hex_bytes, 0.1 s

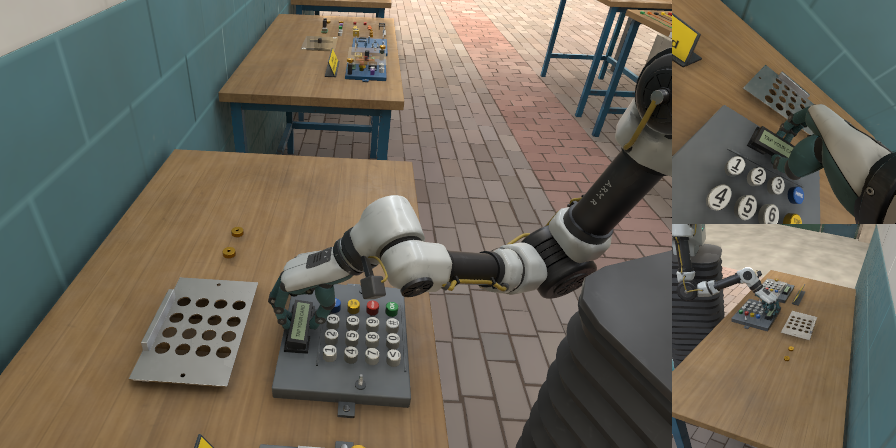R -44 563 534, -13 99 0, -99 -13 8, 25, tips 15 26 124, 24 66 125, 7 66 125, -10 43 56, -22 42 51. Base. Camera 608, 1 58 82, 100 -2 0

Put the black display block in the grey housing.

8008068118797FB7EFE4C800800800800800800800800800800800800800800800800800800
